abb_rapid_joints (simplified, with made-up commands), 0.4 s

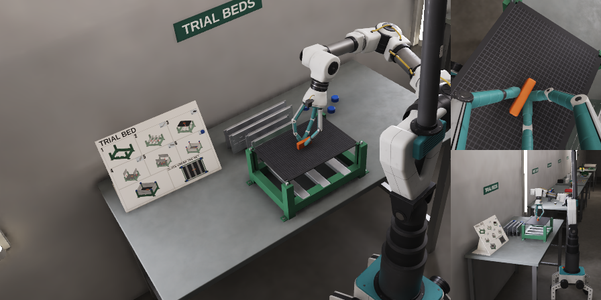R joints 101 28 -80 113 -78 76 -86, 392 108 193, 2 41 -91, 99 -14 -4, 8, tips 0 -16 199, 4 6 197, -5 6 197. Torso joints 305. Base. Camera -549 1071 1368, 63 -42 -66, -65 -75 -14
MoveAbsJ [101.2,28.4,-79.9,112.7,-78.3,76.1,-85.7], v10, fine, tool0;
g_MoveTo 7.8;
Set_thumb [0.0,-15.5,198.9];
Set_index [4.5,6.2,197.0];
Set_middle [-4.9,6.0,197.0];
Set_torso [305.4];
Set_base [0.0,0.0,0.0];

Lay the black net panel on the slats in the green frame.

MoveAbsJ [99.5,28.5,-80.7,112.6,-79.2,75.4,-86.8], v30, fine, tool0;
g_MoveTo 0.0;
Set_thumb [0.0,0.8,193.6];
Set_index [-8.2,-5.1,190.1];
Set_middle [7.7,-4.6,190.9];
Set_base [0.1,0.1,0.0];
